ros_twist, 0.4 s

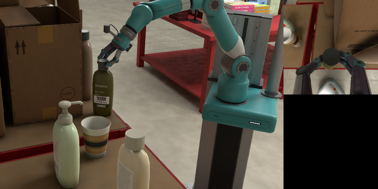R 414 -438 203, 48 -44 -76, -68 -73 0, 29, tips 0 -21 121, 10 23 123, -10 23 123. Camera 1625 75 674, -87 -26 -41, -31 95 5

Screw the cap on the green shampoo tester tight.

twist: {linear: {x: 0.004, y: 0.000, z: 0.001}, angular: {x: 0.00, y: 0.00, z: -0.94}}
gripper: {position: 0.015}
thumb: {thumb_x: 0.000, thumb_y: 0.000, thumb_z: 0.000}
index: {index_x: 0.000, index_y: 0.000, index_z: 0.000}
middle: {middle_x: 0.000, middle_y: 0.000, middle_z: 0.000}
